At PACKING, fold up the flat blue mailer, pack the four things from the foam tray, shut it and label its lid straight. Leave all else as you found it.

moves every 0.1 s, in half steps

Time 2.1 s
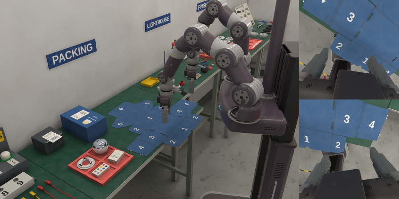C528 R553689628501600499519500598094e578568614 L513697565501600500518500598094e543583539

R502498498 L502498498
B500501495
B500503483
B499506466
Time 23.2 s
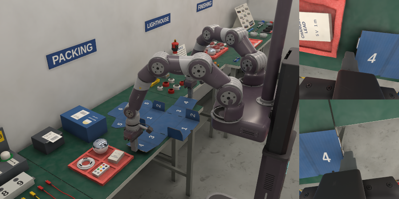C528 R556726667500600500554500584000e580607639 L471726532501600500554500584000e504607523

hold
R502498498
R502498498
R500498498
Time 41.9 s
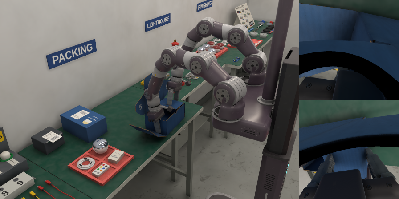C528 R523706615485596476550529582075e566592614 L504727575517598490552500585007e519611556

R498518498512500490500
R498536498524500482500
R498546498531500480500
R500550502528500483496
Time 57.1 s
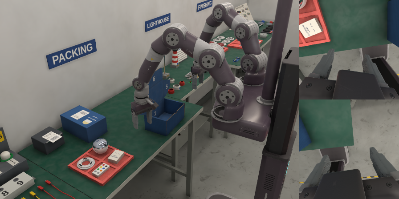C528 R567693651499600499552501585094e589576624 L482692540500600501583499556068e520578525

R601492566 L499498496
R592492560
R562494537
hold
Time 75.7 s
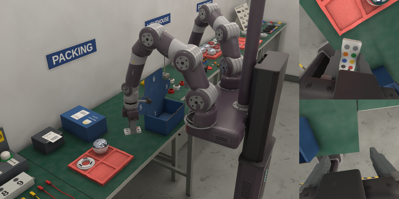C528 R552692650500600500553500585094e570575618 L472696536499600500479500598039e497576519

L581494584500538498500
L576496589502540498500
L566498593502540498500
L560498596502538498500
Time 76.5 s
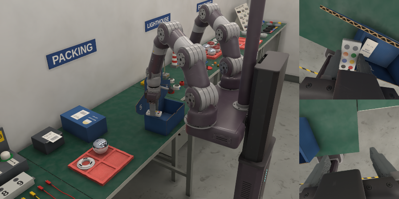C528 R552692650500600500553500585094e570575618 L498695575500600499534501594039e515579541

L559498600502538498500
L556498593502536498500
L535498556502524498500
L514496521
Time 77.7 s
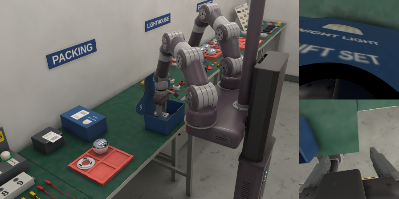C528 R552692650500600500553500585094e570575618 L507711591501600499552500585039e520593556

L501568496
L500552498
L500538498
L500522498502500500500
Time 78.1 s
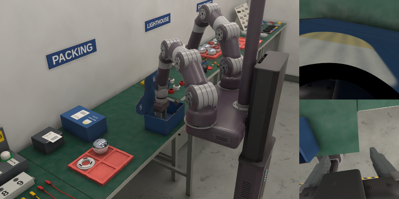C528 R552692650500600500553500585094e570575618 L507722591500600499552500585039e518603559

L500512498
hold
L501500496500500500517
hold
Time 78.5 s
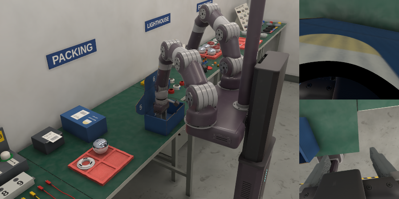C528 R552692650500600500553500585094e570575618 L507723591500600500552500585055e518604560

hold
hold
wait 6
L499454496
L499408496
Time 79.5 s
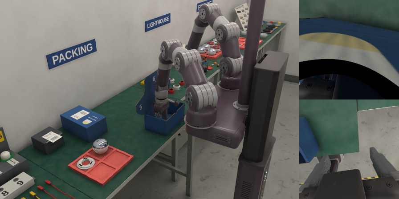C528 R552692650500600500553500585094e570575618 L507720591500600500552500585056e518601559

L497386493
L493392484500498500500
L478416459500492500500
L461442431498484500460
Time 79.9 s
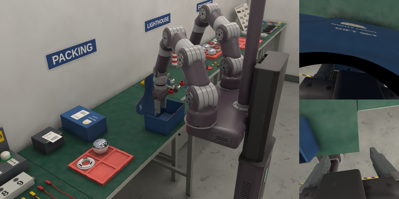C528 R553692650500600500553500585094e570575618 L505699587500600501551499586056e520584549

L451470410498482500460
L447488401498482500460
L445498399498482500484
Re500500498 L444500396498480500500e458480455
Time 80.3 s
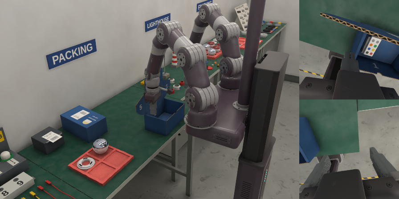C528 R552692650500600500553500585094e570575618 L496695571501600500541499591000e513578538

L444500396500480502500
L443500400500482502500
L438502404498482502500
L429502410498482502500
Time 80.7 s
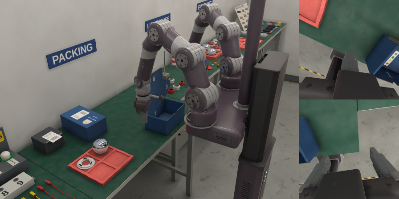C528 R552692650500600500553500585094e570575618 L482695548500600501527499596000e504575528

L418506424498482502500
L407510438498480502500
L401512447498480502500
L398514450500482502500
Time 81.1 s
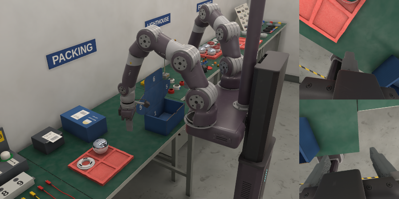C528 R552692650500600500553500585094e570575618 L464697535501600500513500599000e493579519

L398514450500482502500
L398514450500480502500
L398512452498480502500
L398514452498482502500
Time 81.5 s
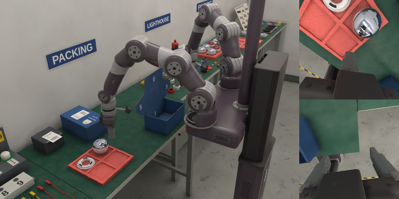C528 R552692650500600500553500585094e570575618 L443701526501600500500500600000e482587513

L399514453500482502500
L398514452499480504500
L398512452499480504500
L405512454500482502500
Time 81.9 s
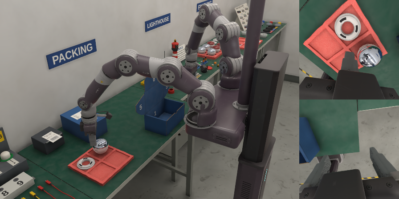C528 R552692650500600500553500585094e570575618 L422704517501600500487500599000e472600507

L441508469
L478502487500496502500
hold
hold
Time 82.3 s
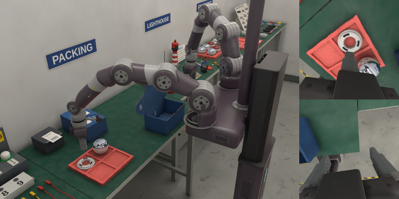C528 R552692650500600500553500585094e571575618 L414705513501600500482500598000e469606504

hold
hold
L500500500
hold
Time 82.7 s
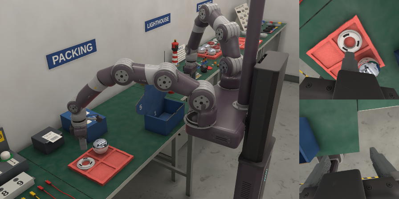C528 R552692650500600500553500585094e570575618 L414705513500600500482500598000e469606504

hold
L502498500
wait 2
Re503506495 L500530500
L498564500
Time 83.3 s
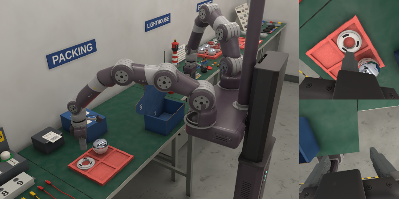C528 R552692650500600500553500585094e571575617 L413707513500600500482500598000e468608504

L498582500
L496574501
L500562500
L502544500
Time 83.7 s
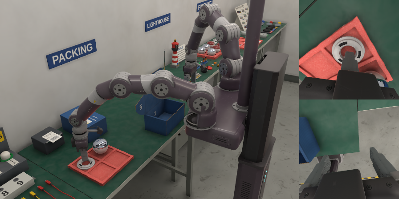C528 R552692650500600500553500585094e571576617 L413723513501600500482500598000e465622505

L502524500
L502512500
L502504498
L502500498500500502517
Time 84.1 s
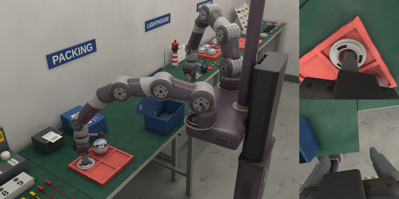C528 R552692650500600500553500585094e571576617 L413727514501600500482500598000e465625505

hold
L502498500
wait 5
L502498498
hold
hold
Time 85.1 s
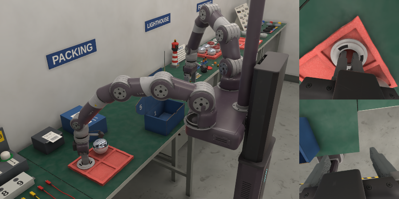C528 R552692650500600500553500585094e571576617 L413727514500600500482500598014e465624505

L502454498
L502408498
L504382501500502500500
L514390503500506498500
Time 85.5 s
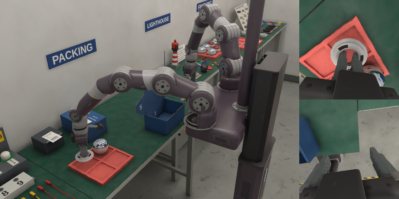C528 R552692650500600500553500585094e571576617 L413712513499600500483500599014e467612505

L540408516500510498500
L568434528500514498500
L588462537500516500500
L600482541500516500500
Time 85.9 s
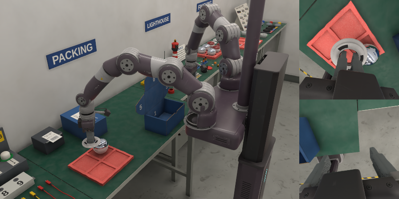C528 R552692650500600500553500585094e571576617 L422699518499600500490500600014e476594507

L605490544500516498500
L605492544500514498500
L605494544500514498500
L603494544500516498500
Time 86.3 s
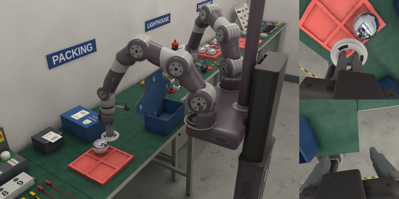C528 R552692650500600500553500585094e571576617 L446697528499600500502500600014e486584513

L605494544500516498500
L607494545500516498500
L603494544502514498500
L602494548502514498500
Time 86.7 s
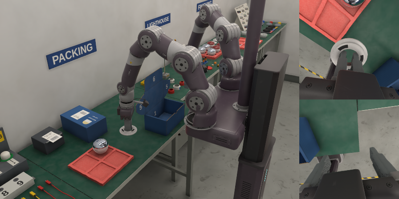C528 R552692650500600500553500585094e571576617 L467696537499600500513501599014e497578520

L596494559500516498500
L585496571500516498500
L575498583500516498500
L565498591502514498500
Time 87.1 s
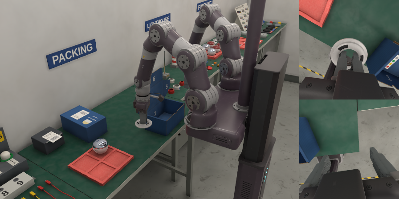C528 R552692650500600500553500585094e571576617 L485695551499600499524501597014e508576529

L560498596502514498500
L560498596502516498500
L559498598502516498500
L558498596502516498500
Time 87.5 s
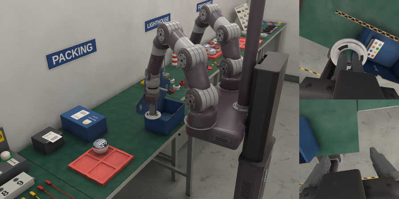C528 R552692650500600500553500585094e571576617 L495695569499600499533501594014e516579540

L558498596502516498500
L560498596502514498500
L558498596502514498500
L558498594502516498500
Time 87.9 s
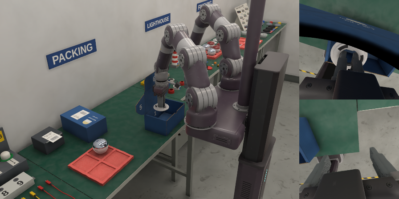C528 R552692650500600500553500585094e571576617 L508695591500600499544501590014e523584550

L558498596502516498500
L555498589502514500500
L535498556
L516498522502504498500
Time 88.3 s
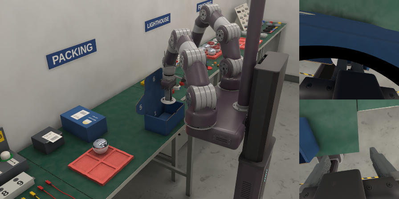C528 R553692650500600500553500585094e571576617 L518695608499600499552501585014e529591558

hold
hold
hold
hold
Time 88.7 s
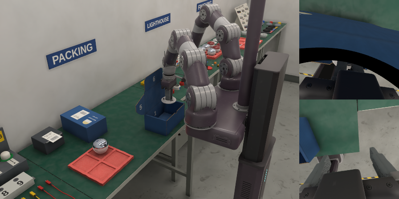C528 R552692650500600500553500585094e571576617 L519695609500600500553500585014e529591558

L500538498
L500576498
L501596496
L500594498
